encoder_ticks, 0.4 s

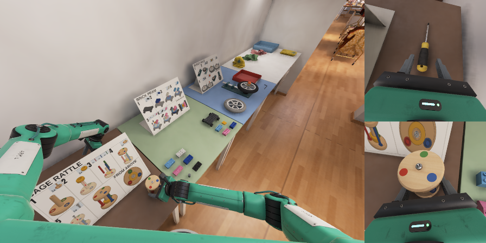R joints 30 15 -87 91 -160 28 -165, 397 175 818, 24 75 -62, 95 -30 0, 75. L joints 69 41 -120 44 86 -87 -29, 533 616 861, -55 44 -70, 63 78 0, 58. Torso joints 810. Base. Camera 137 8 1603, 70 4 -71, 6 -100 0
2394,2221,1063,3081,222,2369,170,75,2834,2510,686,2543,3024,1059,1716,58,810,0,0,2048

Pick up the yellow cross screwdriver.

2394,2220,1063,3080,222,2368,170,65,2816,2507,680,2530,3029,1081,1713,58,809,0,0,2048
